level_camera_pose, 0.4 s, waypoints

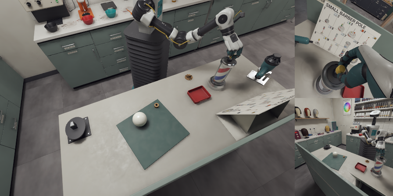R 486 561 687, 21 97 9, 43 -1 -90, 15, tips 15 31 124, 26 61 125, 11 61 125, -10 43 56, -22 42 51. Base. Camera 841, -3 82 57, 100 4 0
R622640422521597509543499410015t500500500i500500500m500500500r500500500l500500500 B500500500

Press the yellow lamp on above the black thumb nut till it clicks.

R621645422520598510543500410001t504535483i495481492m495481491r500500499
